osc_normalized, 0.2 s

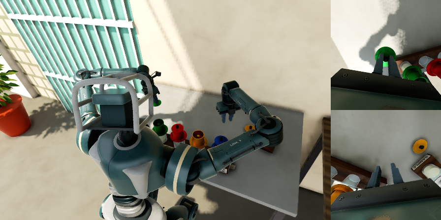R 491 -254 145, 0 1 -100, 65 -76 0, 28. L 445 150 206, 16 -8 -98, -49 -87 -1, 14. Base. Camera -304 -409 964, 61 41 -67, 45 -88 -13

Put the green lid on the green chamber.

[0.178, -0.205, -0.139, 0.000, 0.006, 0.030, 0.48, -0.226, -0.147, 0.087, 0.000, 0.005, -0.033, 0.83, 0.000, 0.000, 0.000]
